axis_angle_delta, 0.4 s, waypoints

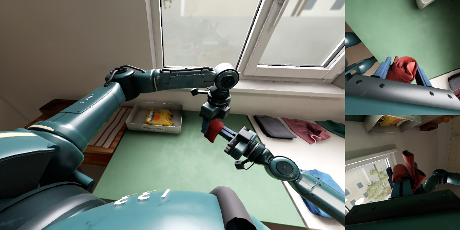R 448 -12 296, 46 89 0, -89 46 -2, 4. L 458 12 278, 0 -1 -100, 89 -45 0, 59. Base. Head 22 42. Camera 107 31 625, 69 28 -67, 38 -93 0

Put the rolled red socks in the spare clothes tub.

right position: 0.0 0.0 0.0; rotation: 0.50 0.86 -0.03 0.1; gripper: 0.0
left position: 0.0 0.0 0.0; gripper: 5.3
base: 0.0 0.0 0.0
head: -0.1 0.0
